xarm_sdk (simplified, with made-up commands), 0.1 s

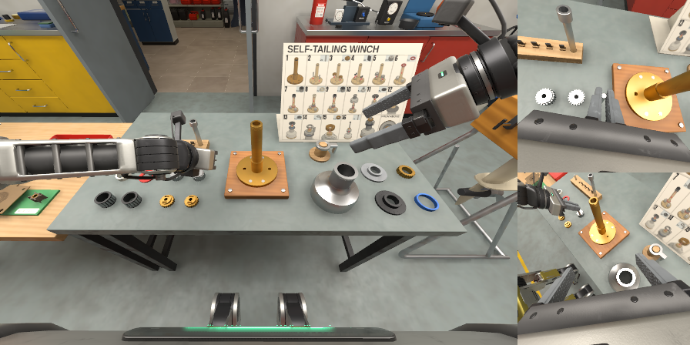R 384 -195 282, 33 55 -77, 86 -51 0, 110. L 474 150 108, 68 -12 -72, -18 -98 0, 8. Base. Head 0 50. Camera 117 0 469, 64 0 -77, 0 -100 0
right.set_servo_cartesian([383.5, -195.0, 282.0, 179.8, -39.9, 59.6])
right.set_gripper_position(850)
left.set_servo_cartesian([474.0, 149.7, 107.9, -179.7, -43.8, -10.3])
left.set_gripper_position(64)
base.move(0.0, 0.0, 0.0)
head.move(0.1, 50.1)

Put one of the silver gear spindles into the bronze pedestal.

right.set_servo_cartesian([383.5, -195.0, 281.6, 179.9, -39.9, 59.6])
left.set_servo_cartesian([458.4, 98.9, 108.0, -180.2, -44.9, -7.2])
left.set_gripper_position(0)
